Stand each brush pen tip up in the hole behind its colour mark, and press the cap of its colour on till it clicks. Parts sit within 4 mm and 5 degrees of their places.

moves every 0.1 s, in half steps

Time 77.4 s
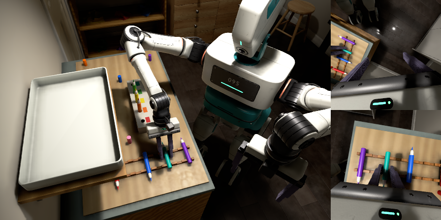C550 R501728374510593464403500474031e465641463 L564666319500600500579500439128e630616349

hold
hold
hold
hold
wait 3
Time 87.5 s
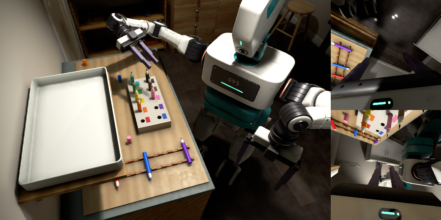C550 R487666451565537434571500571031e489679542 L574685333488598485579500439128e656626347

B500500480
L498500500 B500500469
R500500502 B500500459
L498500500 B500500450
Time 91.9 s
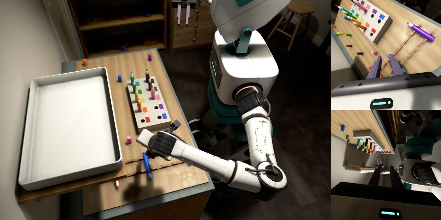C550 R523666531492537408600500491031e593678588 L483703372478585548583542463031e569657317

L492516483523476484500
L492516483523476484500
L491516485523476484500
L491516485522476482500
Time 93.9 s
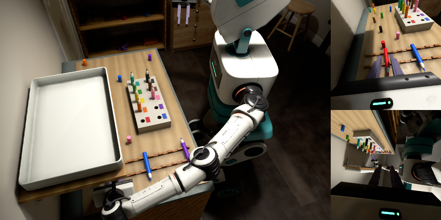C550 R523666531492537408600500491031e593678588 L450717352480561576597500525031e529666335

hold
L497516508
L495532516
L496538518
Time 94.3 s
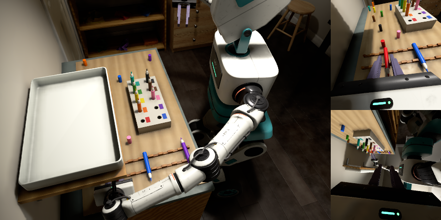C550 R523666532492537408600500491031e593678588 L449721354480562576597500525031e529667334

L495534516500498500500
L495526514
L497518508
L498510504
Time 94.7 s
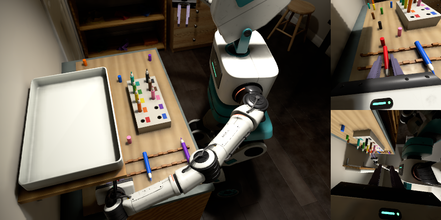C550 R523666531492537408600500491031e593678588 L448727357479561576597500526031e530669334

hold
hold
L500500500500500500469
hold
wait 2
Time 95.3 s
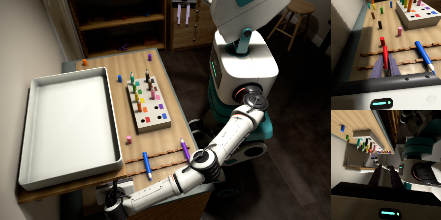C550 R523666531492537408600500491031e593678588 L448727357479561576597500526017e530669334

hold
hold
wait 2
L498480500
L502462500
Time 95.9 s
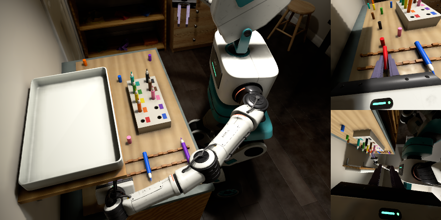C550 R523666531492537408600500491031e593678588 L448727357479561576597500526017e530668334

L529456507e541458468
L556460517
L582474523
L595486529
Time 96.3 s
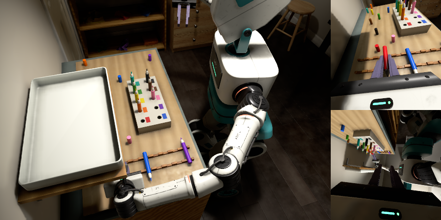C550 R523666532492537408600500491031e593678588 L459717359478562576596501527017e545660324

L592486540498504502500
L578478545493506509500
L554476539486510517500
L531478531480512524500
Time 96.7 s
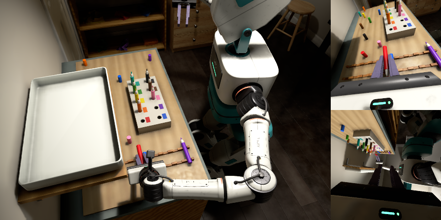C550 R523666532492537408600500491031e593678588 L474714367477564573597507525017e566662317

L516480527478512524500
L510478525476512524500
L506478524476514524500
L504476522476514522500
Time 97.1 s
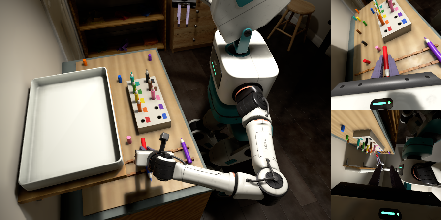C550 R523666532492537408600500491031e593678588 L478709373469571563594532510017e573664315

L500476522476514522500
L498476522474514522500
L498476524474514520500
L498476524474514520500
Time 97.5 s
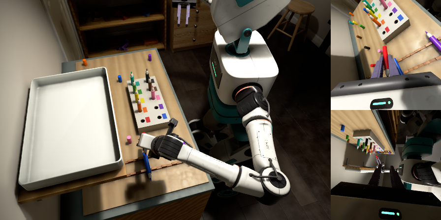C550 R523666531492537408600500491031e593678588 L478703378462577552588548493017e573663316

L496476522474516520500
L496478522474516518500
L496480524471516517500
L494480527471516517500
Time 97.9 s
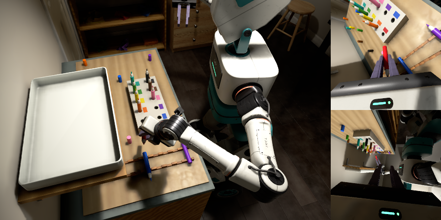C550 R523666531492537408600500491031e593678588 L477699382457580542579556475017e569659316

L494480527471516515500
L494484527471516515500
L495486529471516513500
L495486531471516513500
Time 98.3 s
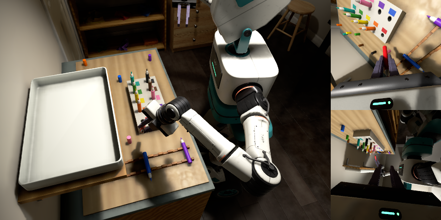C550 R523666531492537408600500491031e593678588 L476695389451582528566556451017e562652319

L495488531469516511500
L497492532469518511500
L495496533469518509500e459454530
L495500533469516509500e459450534
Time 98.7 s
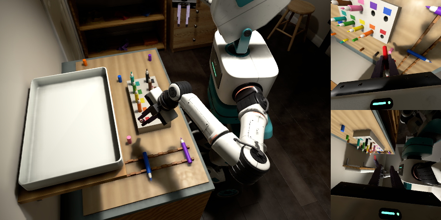C550 R523666531492537408600500491031e593678588 L476693395447583517555549433017e553643324

L495502531468516507500
L495504531468516507500
L495508533468518505500
L495510533468516503500
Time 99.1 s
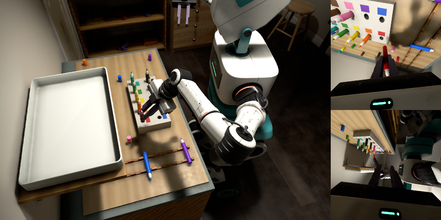C550 R523666531492537408600500491031e593678588 L474694403443582502542531415017e544634334

L495510531468516503500
L495512529468516503500
L495516531470516501500
L495520533474514500500e460472568
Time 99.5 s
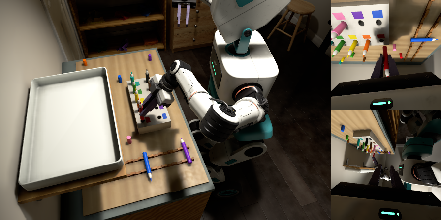C550 R523666531492537408600500491031e593678588 L473697410441580489530509405017e533627347

L495526529482508500500
L498528522490504499500
L499520510
L498504502500502500500
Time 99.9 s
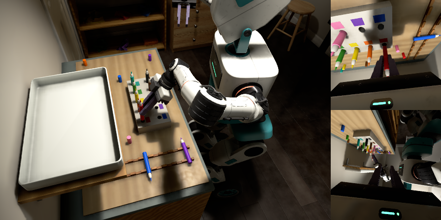C550 R522666532492537408600500491031e593678588 L473702415441579484527500404017e528625356

L500500500
hold
hold
L502508500
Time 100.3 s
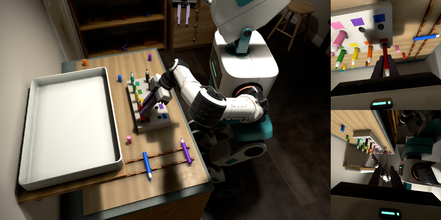C550 R523666531492537408600500491031e593678588 L473702415441579484526500403017e528625356

L502516500
L502522500
L500526500
L500536500
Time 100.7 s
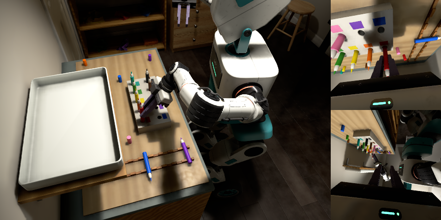C550 R523666531492537408600500491031e593678588 L473706415441579484526500403017e526627356

L500544500
L500540500
L500530500498500500514
L500514502
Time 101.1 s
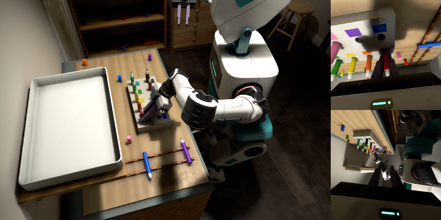C550 R523666531492537408600500491031e593678588 L473715415441579484526500403017e522630358

L500504500
hold
hold
hold
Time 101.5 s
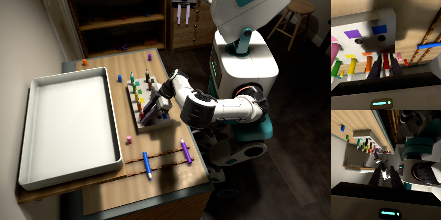C550 R523666531492537408600500491031e593678588 L473715415441579484526499403031e522631358

hold
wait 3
L516472505
L533446507502498500500e528464497
L544450498504490498500
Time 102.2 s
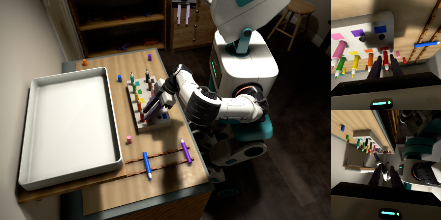C550 R523666532492537408600500491031e593678588 L477708415441579484527500404031e525627358

L545472486505480493500
L540490478507474491500
L534498479509470491500
L532502479509466491500
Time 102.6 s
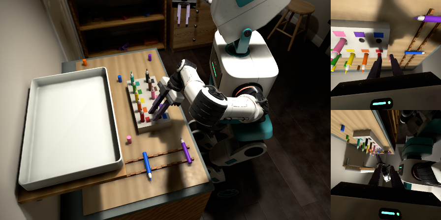C550 R523666531492537408600500491031e593678588 L486706411450584477547504412031e528624356

L532502477507464493500
L532504477505466493500
L532504477505466493500
L530504477505466493500
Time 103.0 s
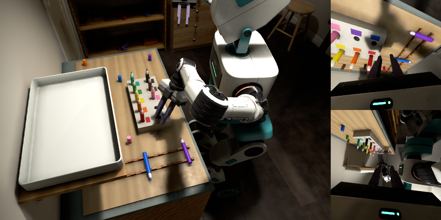C550 R523666531492537408600500491031e593678588 L493706406461587470568505427031e529624356

L530506477503464494500e504494502
L532506475501464494500e504494504
L532506477502466496500e502496500
L532506477502466496500e502498498
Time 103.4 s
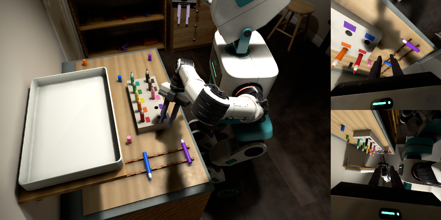C550 R523666532492537408600500491031e593679588 L499707401472589463583504445031e530623356

L532508475500464496500e500500500
L530508477500464496500
L530506477500466496500
L530506475498464496500
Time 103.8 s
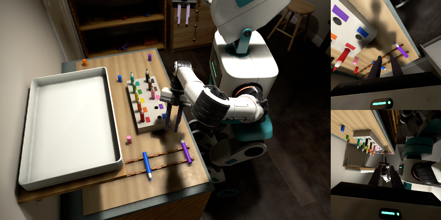C550 R523666532492537408600500491031e593679588 L506709396485589458595501469031e530623355

L530508477496464498500
L530508477494466499500
L532508477494466499500e500496504
L532510477494466499500
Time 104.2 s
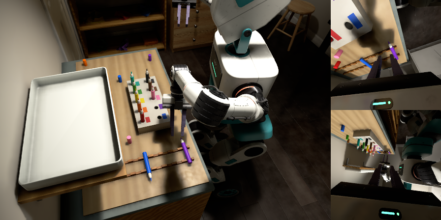C550 R523666531492537408600500491031e593679588 L513711390500588452600499499031e530623355

L530510477492466499500
L528510477492468499500
L528512477492472501500
L526516478494480501500
